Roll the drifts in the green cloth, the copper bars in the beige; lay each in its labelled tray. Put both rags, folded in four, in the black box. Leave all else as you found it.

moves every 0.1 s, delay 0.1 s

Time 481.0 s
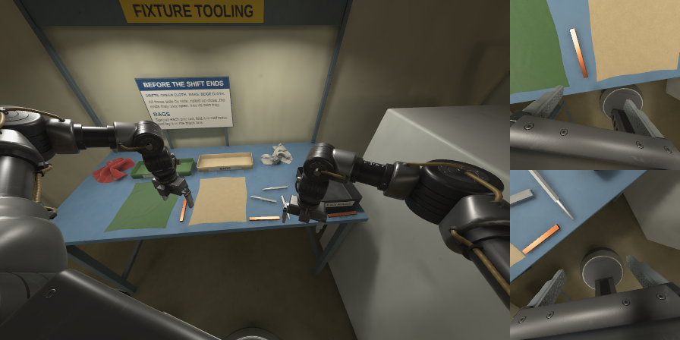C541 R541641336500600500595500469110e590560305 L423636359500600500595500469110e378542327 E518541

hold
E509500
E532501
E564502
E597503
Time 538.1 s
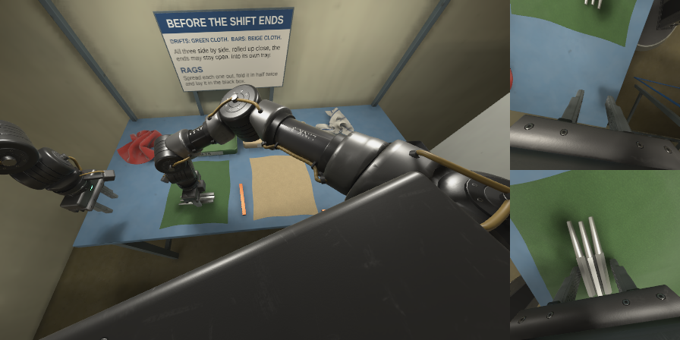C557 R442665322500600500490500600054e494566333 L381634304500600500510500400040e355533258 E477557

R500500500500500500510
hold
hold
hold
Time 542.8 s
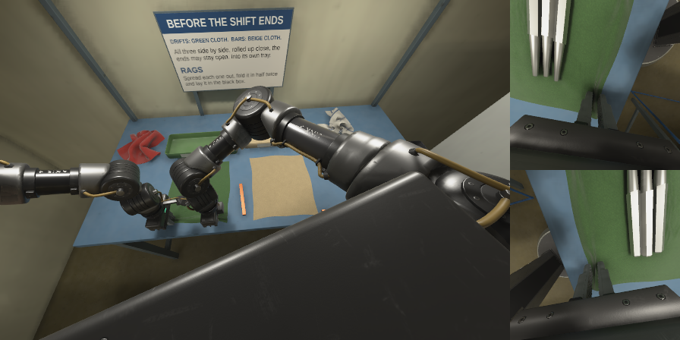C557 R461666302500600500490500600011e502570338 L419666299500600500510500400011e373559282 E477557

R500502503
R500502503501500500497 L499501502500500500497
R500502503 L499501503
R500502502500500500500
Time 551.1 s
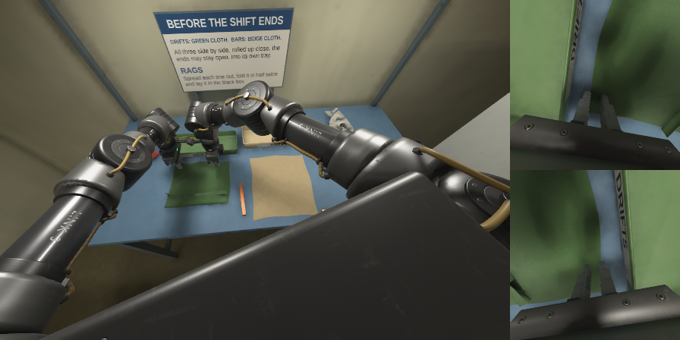C557 R455666366500600500490500599014e502567339 L412666364500600500510500400014e425575304 E477557

R501501498500500500495 L500501498
R500501498500500500497 L500501498500500500497
R500501498 L500501498
R500501498 L500501497
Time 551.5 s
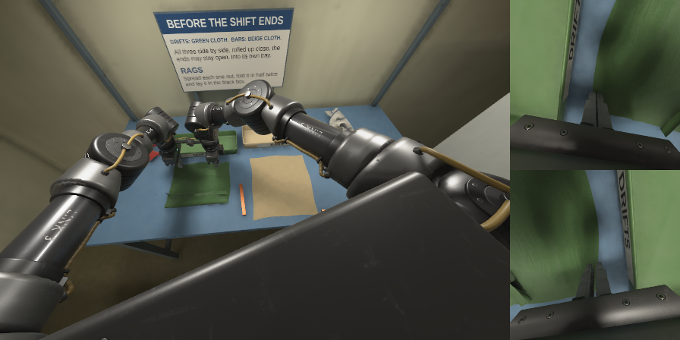C557 R455666365500600500490500599005e502567339 L412666363500600500510500400001e424574304 E477557

R501501498 L500501497
R501501498
hold
L500501499
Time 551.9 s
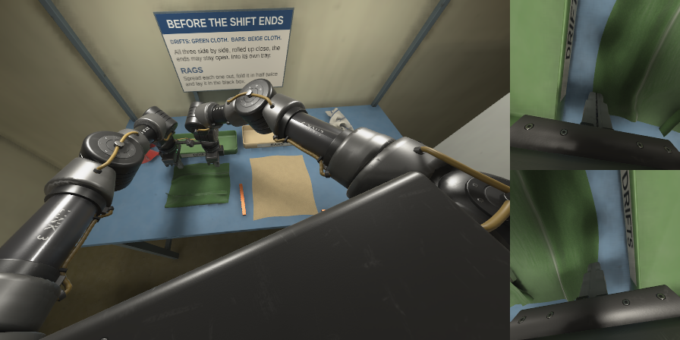C557 R455666365500600500490500599000e503567340 L412666363500600500510500400001e423573304 E477557

hold
hold
hold
R500497499e499494502 L500497499
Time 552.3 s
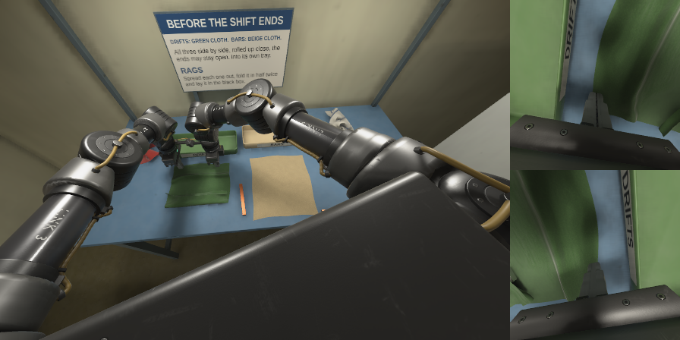C557 R455666365500600500490500599000e503567340 L412666363500600500510500400001e423573304 E477557

R500494499500500500510 L500494499500500500509
R500495497 L500495497
R500497495500500500520 L501497494500500500516
R500499493 L501499493
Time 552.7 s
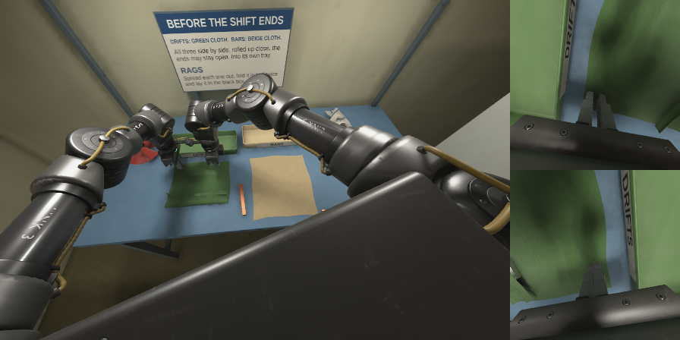C557 R455664363500600500490500599013e504564341 L412664361500600500510500400020e417569304 E477557

R500499493500500500517 L501499494500500500510
R501500494 L500499494
R501500495 L500499495
R501503496 L501503496
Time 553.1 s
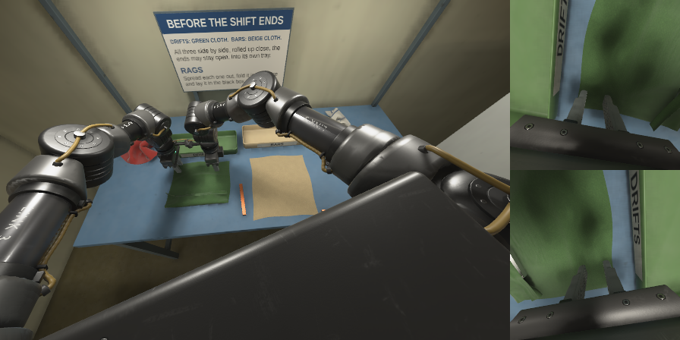C557 R455664361500600500490500599030e505563342 L413664359500600500510500400030e411567303 E477557

R500505498 L501506498
R500507500 L500507499
R500507500 L500506500
L500504500
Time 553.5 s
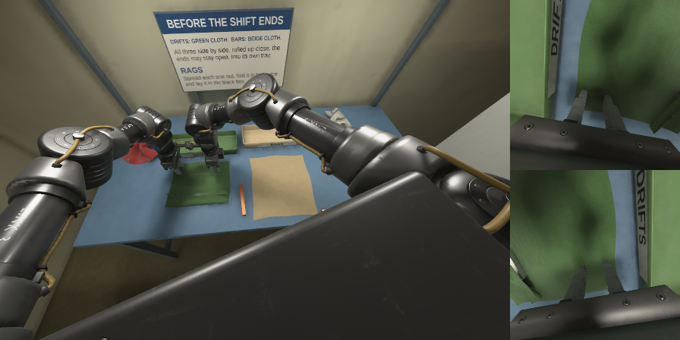C557 R455666360500600500490500599030e505565341 L413666358500600500510500400030e412569302 E477557

R500502499500500500493 L500502500500500500495
hold
R500502499500500500490 L500502499500500500490
hold
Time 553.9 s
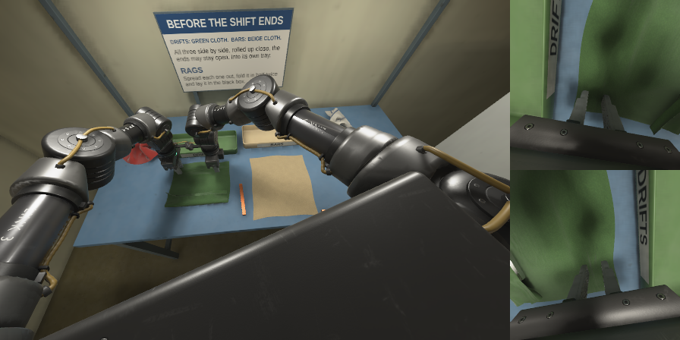C557 R455666360500600500490500599020e505565342 L413666358500600500510500400020e412569303 E477557

R500502499500500500493 L500502499500500500493
R500502498 L500502498
R501502498500500500496 L500502498500500500496
L500502498
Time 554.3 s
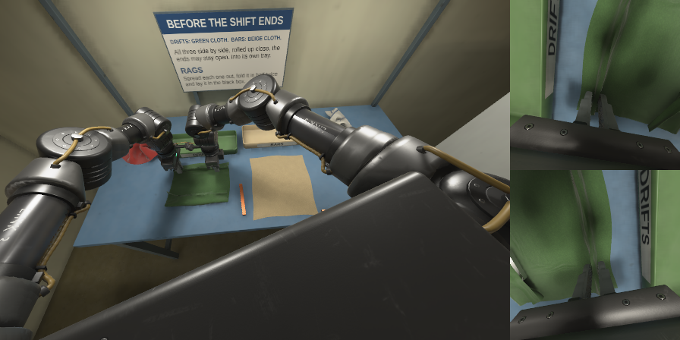C557 R455666360500600500490500599009e505565342 L413666358500600500510500400009e410568302 E477557

R500502499500500500497 L500502499500500500497
R500502499 L500502498
R500502499
R500502498 L500502498
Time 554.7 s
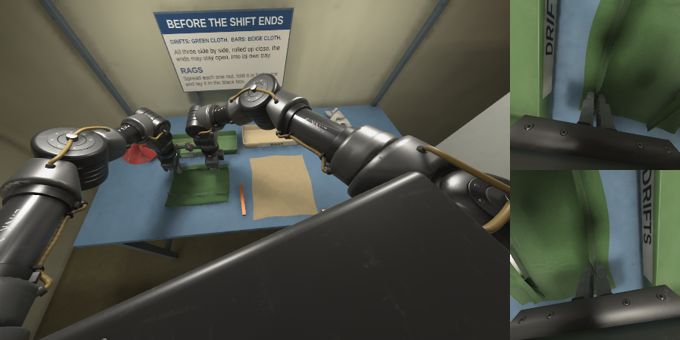C557 R455666359500600500490500599006e506565342 L413666357500600501510501400006e409568302 E477557

hold
hold
R501502500
hold
hold
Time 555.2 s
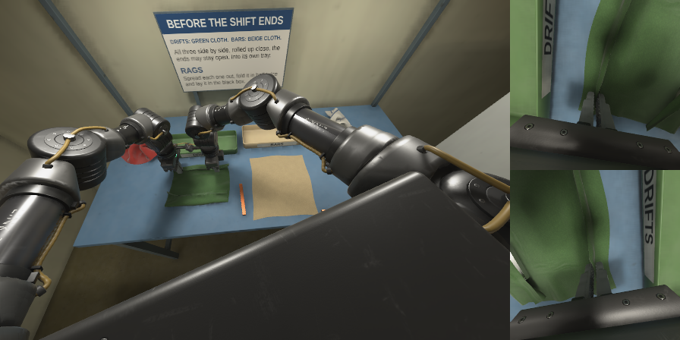C557 R456666359500600500490500599006e506565342 L413666357500600501510501400006e409568302 E477557

hold
R501492496 L500492495
R501482492 L500482491
R501476488 L500475487
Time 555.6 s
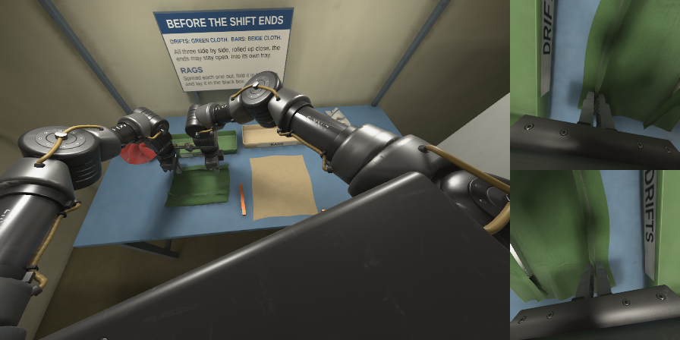C557 R456663357500600500490500599006e507562343 L413662354500600501510501400006e404564300 E477557

R501476483 L502475482
R502476481 L503476480e474476490
R502478482e504481504 L503478480e477479491
R502482482500500500500 L502482480500500500500
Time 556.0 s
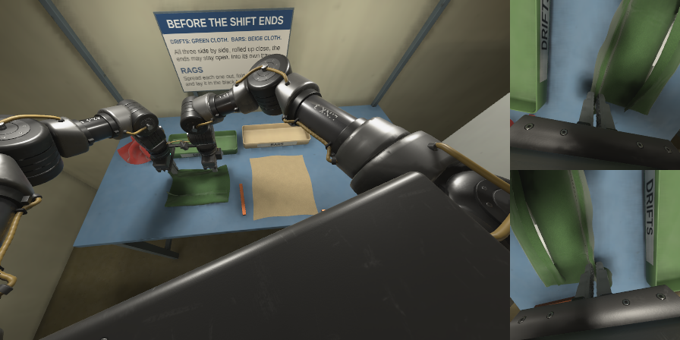C557 R456652350500600501490499599006e510554346 L414652347499600501510501400006e393555297 E477557

R502486481501500500500 L502486479501500500500
R502489480502500500500 L502489478502500500500
R502489480502500500500 L502489478502500500500
R502489480502500500500 L502489478502500500500
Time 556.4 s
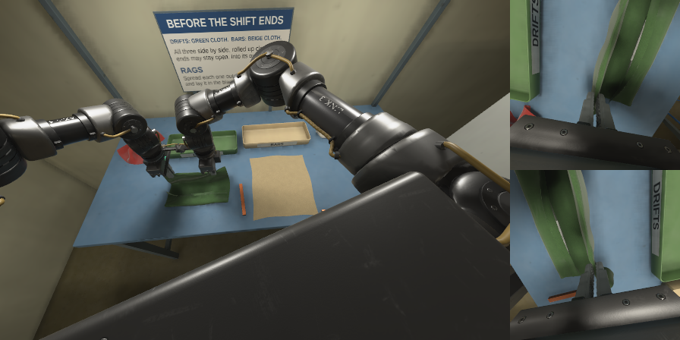C557 R457647341499600503490497599006e512550347 L415646338499600504510504401006e384551291 E477557

R502490480502500500500 L502490478502500500500
R502494479503500500500 L502495478502500500500
R502499479504500500500 L502499477503500500500
R502501479504500500500 L502501477504500500500
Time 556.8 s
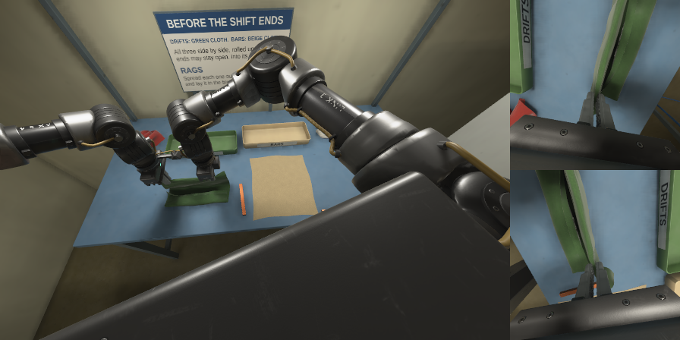C557 R458644333499600508490492599006e510549346 L416644328499600508510508401006e376549286 E477557

R502501478503500500500e490499495 L502501477504500500500
R502501478503500500500e487493492 L503502476503500500500e489499490
R502502478504500500500e484490490 L503503476503500500500
R503508477505500500500e481498487 L503508476505500500500
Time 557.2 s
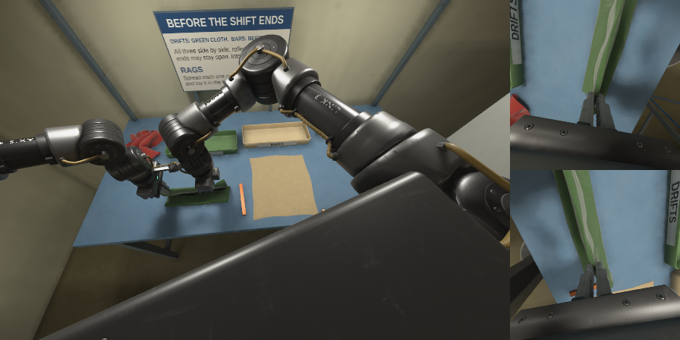C557 R459644323499599514490486599006e504547343 L417644318499599514510514401006e371549281 E477557

R503515476506500501500e479507486 L503515474506500501500
R502519475507500501500 L502518473507500501500
R502518477507500501500 L502517475507500500500
R502516482505500500500 L502516481505500500500
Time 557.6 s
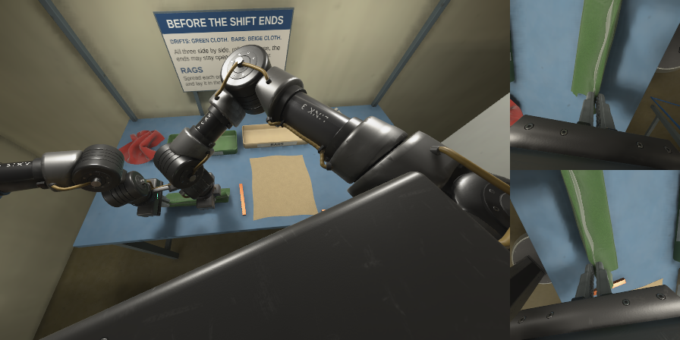C557 R460651313498597523491477597006e495551336 L418651308498597523510523403006e367556276 E477557

R502513488504500500500 L502514488504500501500
R502512492503500500500 L501513492503500501500
R501512493503500500500 L501512492503500500500
R501512492503500500500 L501512492503500500500
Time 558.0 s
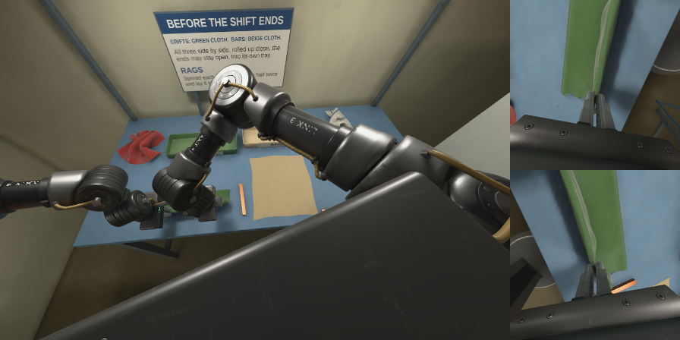C557 R460656309498596528491472596006e490556330 L418656303497596528510528405006e365562273 E477557

R500512491503500501500 L501512491503500500500
R501512493503500501500 L500512493503500500500
R501511495503500500500 L500512495502500501500
R501512496503500500500 L501512496502500501500
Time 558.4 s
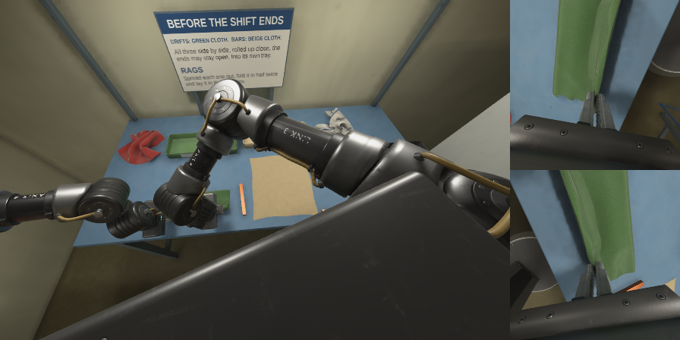C557 R461661306497595532491468594006e487561327 L418661300497595532510532406006e365568270 E477557

R501511495e497514493 L502511496502501500500
R501507497501500500500e500511497 L500508497
R500503499 L500503499501500500500
hold
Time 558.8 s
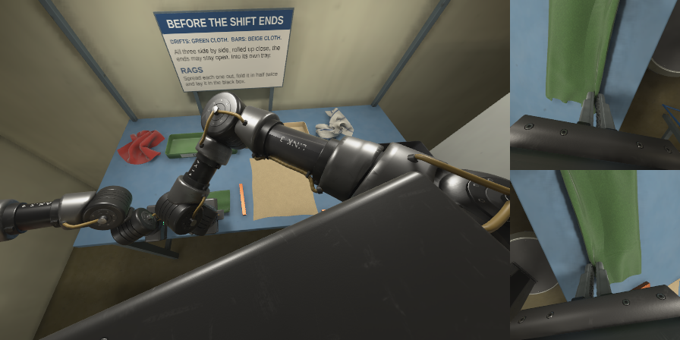C557 R461664305497594534491466593006e486565325 L419664299497594534509534406006e364572268 E477557

hold
L500500500
hold
R500500499500500500503 L500500499500500500503
R501500497 L500500497
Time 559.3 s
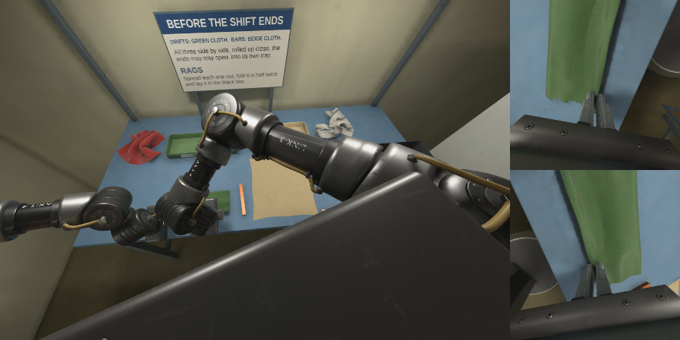C557 R461664305497594534491466594006e486565324 L419664299497594534509534407006e364572268 E477557

R501501496500500500511 L500500496500500500511
R501501495 L501501495
R501500495500500500519 L501501495500500500508
R501500495 L501500495
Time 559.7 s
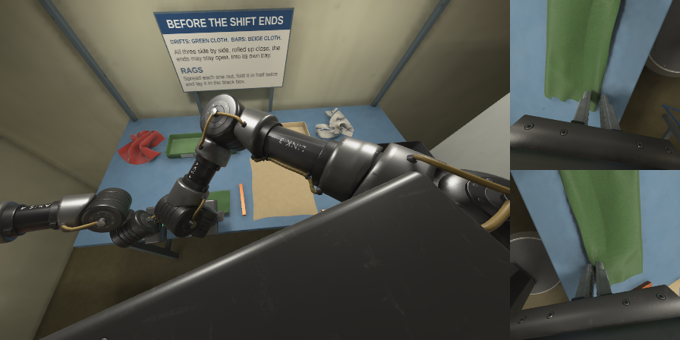C557 R461664303497594534491466594018e485565323 L419664297497594534509534407024e364572267 E477557

R501498495499500500500 L501497495499500500500
R502493495498500500500 L501493495498500500500
R502489496497500500500 L501489495496500500500
R502487496496500500500e503486507 L501488495496500500500
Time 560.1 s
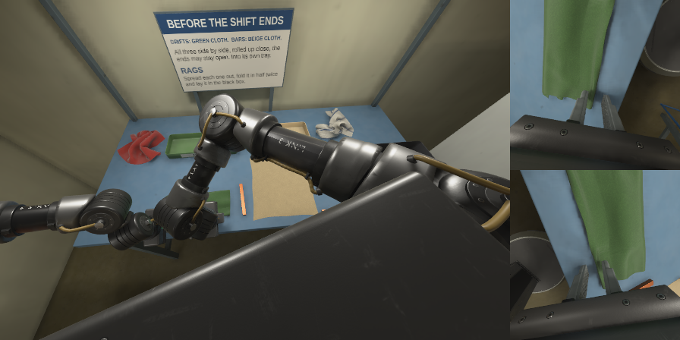C557 R462662301497595532491468594025e486564324 L419662295497595532509532406025e364570269 E477557

R503487497496500499500e502484506 L501487495496500500500
R503488496496500499500e501482505 L501488494496500499500
R502491496497500500500e500486502 L500491496497500499500
L500496498498500500500
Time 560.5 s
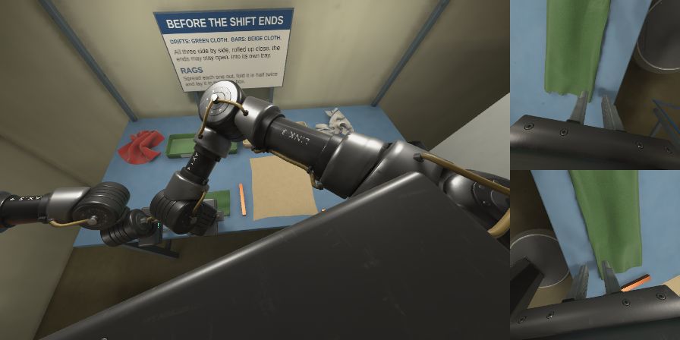C557 R463657300497596527491473596025e486557326 L419657293498596527509527404025e364564271 E477557

R500500499499500500500
hold
hold
R512497508498500499500 L503497507498500500509
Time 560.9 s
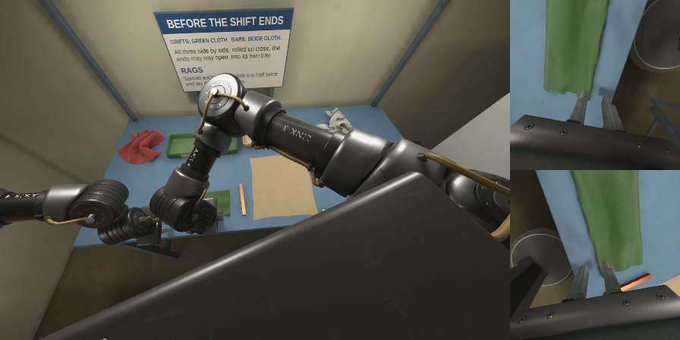C557 R463656299497597526491474596025e486557326 L419656293497597526509526404025e365564272 E477557

R524493515495500499500 L505495515496500500517
R531491519494500500500 L508494520494500500500
R531492519494500500500 L509495520493500499512
R530492518494500499500 L508494519494500499500
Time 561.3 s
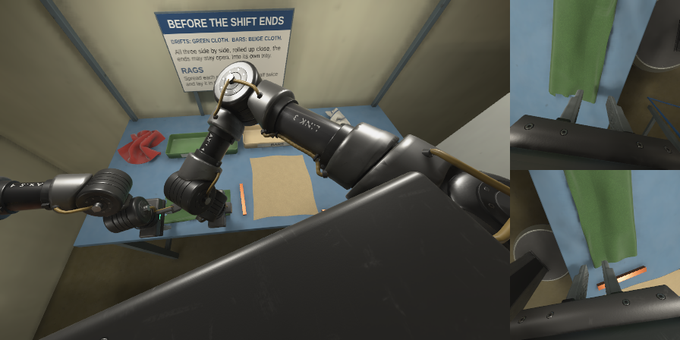C557 R472653305498598519491480598025e499554339 L422654299498598519509519402049e369560278 E477557

R529492517494500499500e539489527 L506494517495500499508e513487514
R528492516494500499500 L507494517495500499500e514490514
R528492517494500499500 L508495518494500500505e513492514
R525493518495500500500 L513499517495500500500
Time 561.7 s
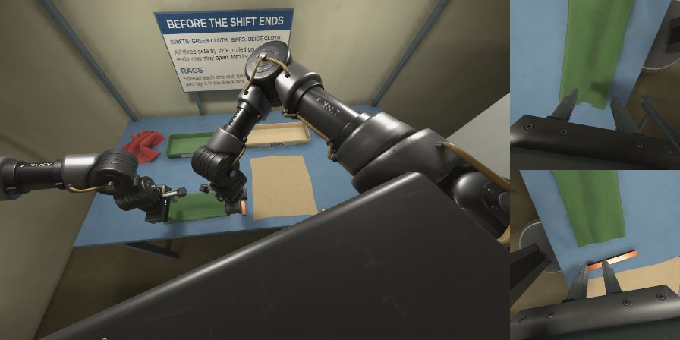C557 R485650313499599511490489599025e516549350 L425652307499599511510511401064e375556284 E477557

R522494517496500500500 L517502517497500500505
R520495516497500499500 L518505515497500500500
R518494515498500499500 L517505515497500500505
R518494516498500500500 L518505515497500499500
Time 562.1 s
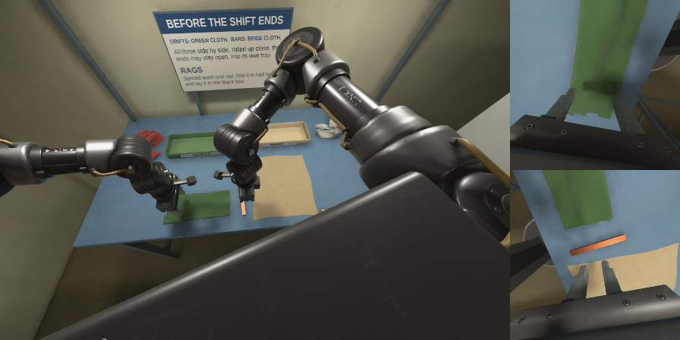C557 R494647320500600505490495599025e531546355 L431653313499600505510505401074e383557290 E477557

R519494517497500500500 L519505516498500499505
R520495517497500499500 L519505516498500500500
R518495516497500499500 L517504515497500500500
R511497510 L511502510
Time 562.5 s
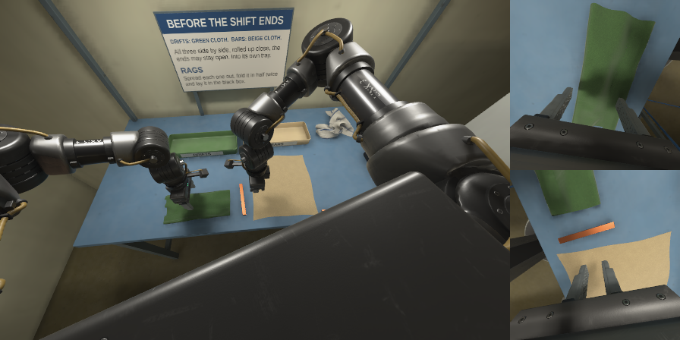C557 R502644327500600501490499599025e545544358 L439655320500600501510501400080e392559296 E477557

hold
hold
hold
hold
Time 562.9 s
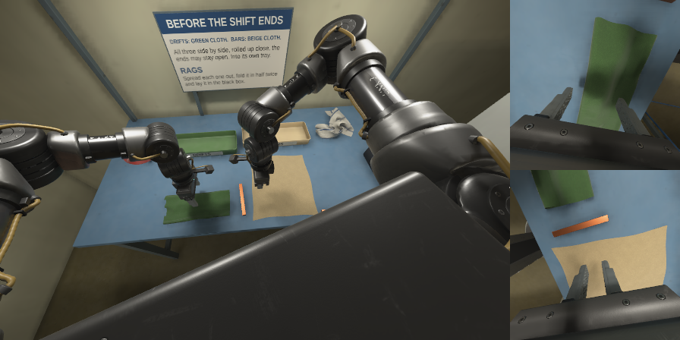C557 R504644328500600500490500600025e547544358 L441655322500600500510500400080e394559297 E477557

hold
R502501500
R501501500
hold
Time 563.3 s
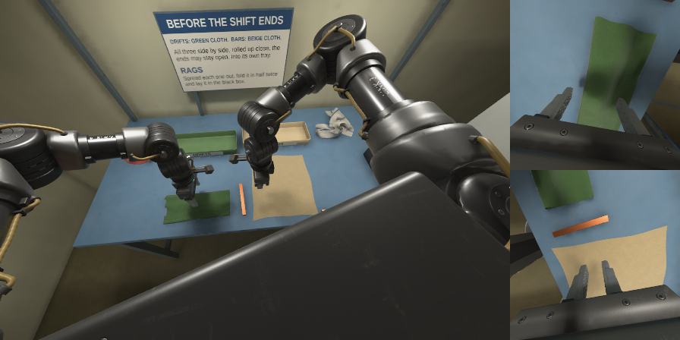C557 R504644328500600500490500600025e546544358 L441655322500600500510500400080e393559296 E477557

hold
L500506500
L500511500500500500496
L500513499
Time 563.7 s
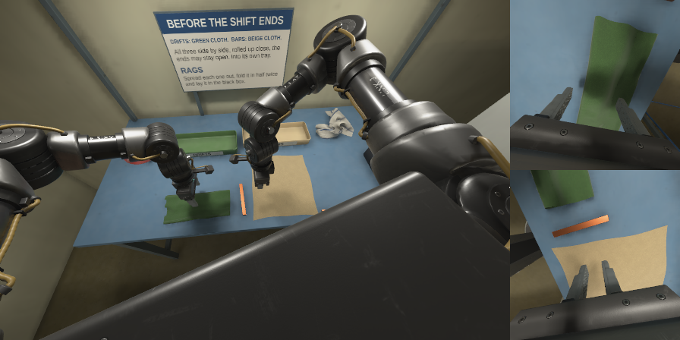C557 R504644328500600500490500600025e547544358 L441656322500600500510500400080e394560296 E477557

L500513500500500500494
L500513500e502505500
L500512499
L500512499
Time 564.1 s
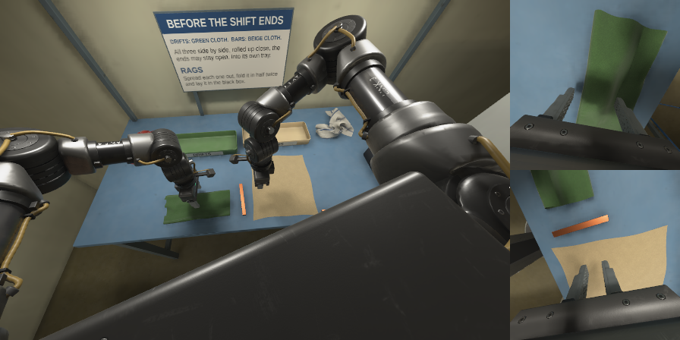C557 R504644328500600500490500600025e547544358 L441662322500600500510500400074e395563297 E477557

L500512499
L500508500
hold
L500500500
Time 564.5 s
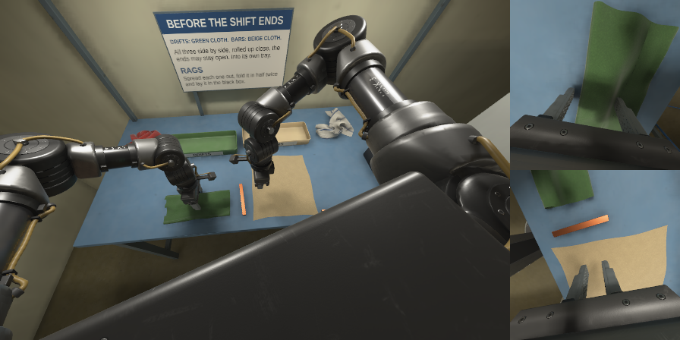C557 R504644328500600500490500600025e547544358 L441666322500600500510500400073e395566296 E477557

L500500500501500500492
hold
L500500500500500500500
hold
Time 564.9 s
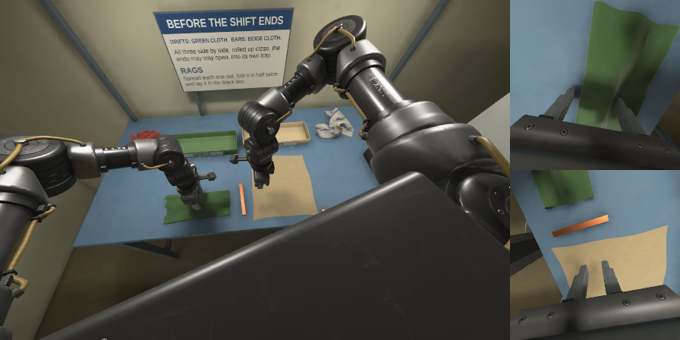C557 R504644328500600500490500600025e547544358 L441666322500600500510500400066e395566296 E477557

hold
L500501500500500500494
hold
hold
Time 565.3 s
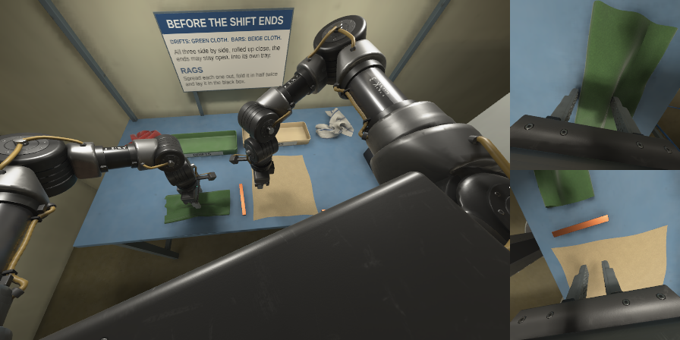C557 R504644328500600500490500600025e547544358 L441666322500600500510500400060e395566296 E477557

L500500500500500500493
hold
L500500500500500500492
hold
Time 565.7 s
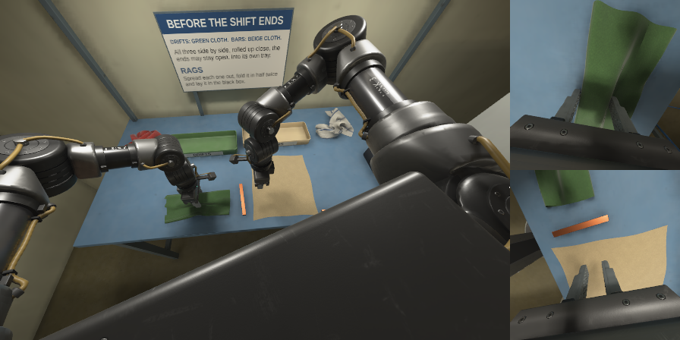C557 R504644328500600500490500600025e547544358 L441665322500600500510500400050e395566296 E477557

L500501499500500500490
hold
hold
hold
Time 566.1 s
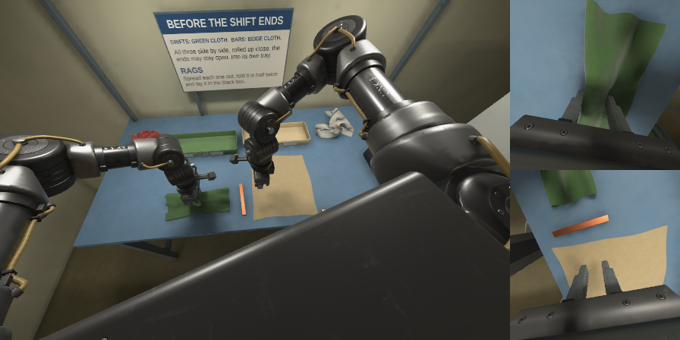C557 R504644329500600500490500600025e547544358 L441665322500600500510500400040e395566296 E477557

hold
hold
L500500500500500500490
L500500500500500500490
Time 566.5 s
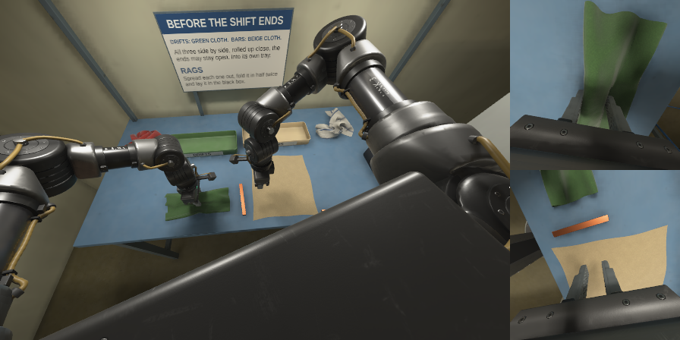C557 R504644328500600500490500600025e547544358 L441665322500600500510500400038e395566296 E477557

L500501500500500500490
L500501500500500500490
L500501500500500500490
L500501500500500500490
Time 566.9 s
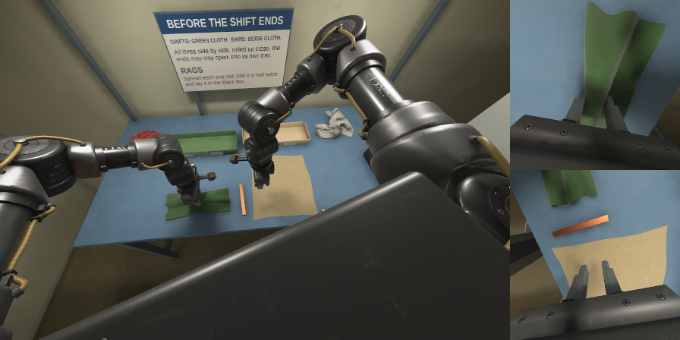C557 R504644328500600500490500600025e547544358 L441665322500600500510500400033e395566296 E477557

hold
hold
hold
hold
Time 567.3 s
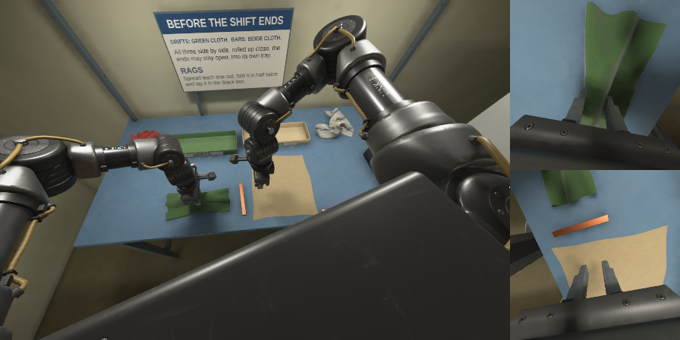C557 R504644328500600500490500600025e547544358 L441665321500600500510500400033e395566296 E477557

hold
hold
hold
hold
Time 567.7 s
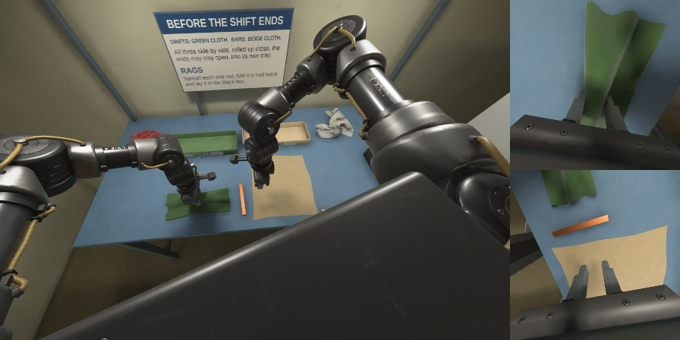C557 R504644328500600500490500600025e547544358 L441665321500600500510500400033e395566296 E477557

hold
hold
hold
L500494502
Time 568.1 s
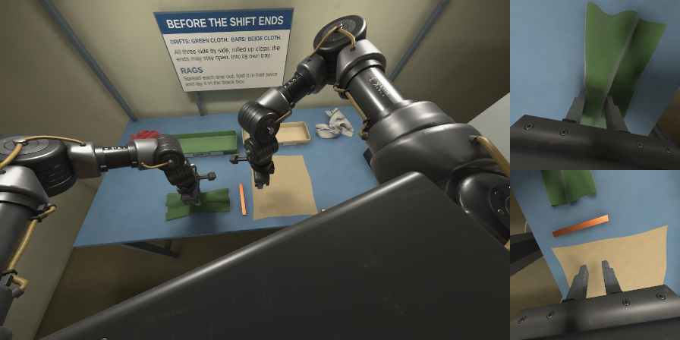C557 R504644328500600500490500600025e547544358 L441665321500600500510500400033e395566296 E477557

L500488504
L500484505
L500482505
L499478510
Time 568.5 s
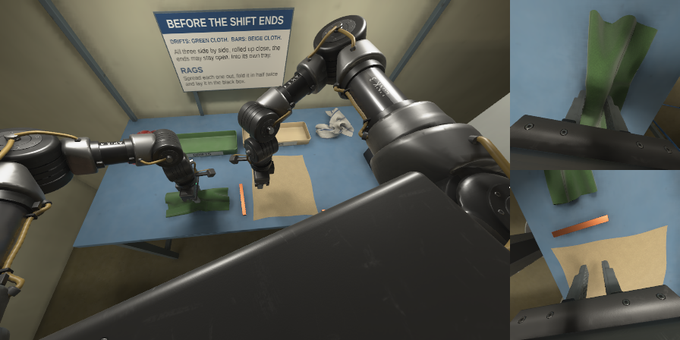C557 R504644328500600500490500600025e547544358 L441660323500600500510500400033e395562297 E477557

L499476515
L499475517
L499476517
L499475518
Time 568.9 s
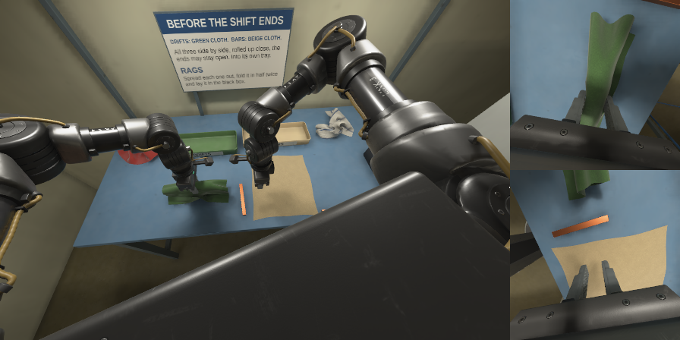C557 R504644328500600500490500600025e547544358 L440650330500600500510500400033e396555298 E477557

L498476518
L498479518
L498483518
L499486519e510487505
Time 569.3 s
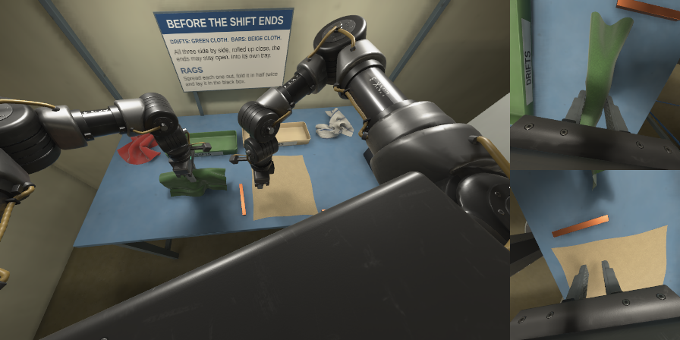C557 R504644328500600500490500600025e547544358 L439641338500600499510499400033e399549300 E477557

L499486519e512482505
L498485519e515480505
L499486518e512484504
L499491511
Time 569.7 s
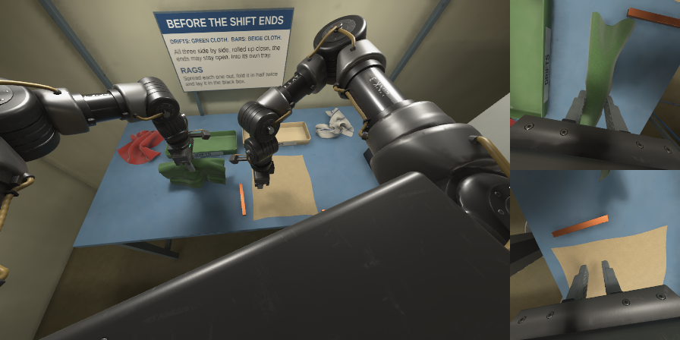C557 R504644328500600500490500600025e547544358 L439636346500600500510500400033e405542302 E477557

hold
hold
hold
hold
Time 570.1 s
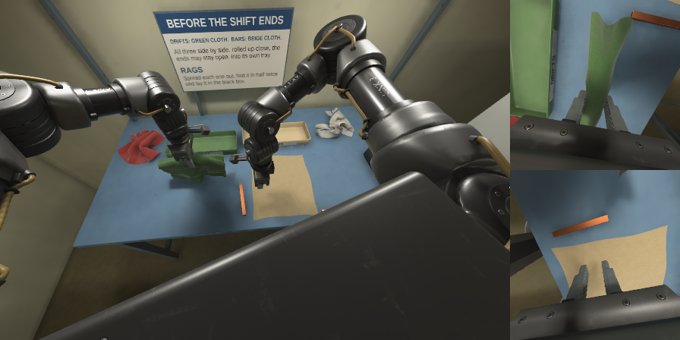C557 R504644328500600500490500600025e547544358 L439635347500600500510500400033e405541302 E477557

hold
hold
hold
hold
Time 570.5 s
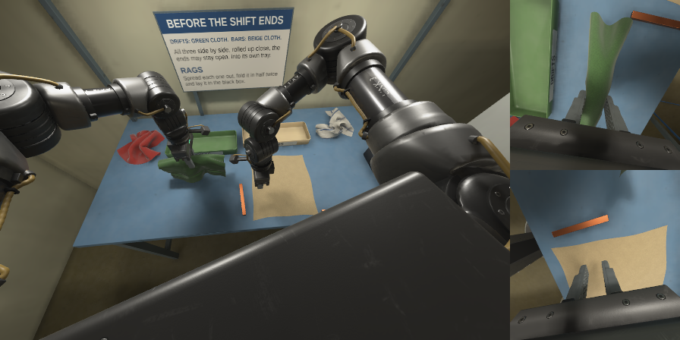C557 R504644328500600500490500600025e547544358 L439635347500600500510500400033e405542302 E477557

hold
hold
L501501499500500500477
hold
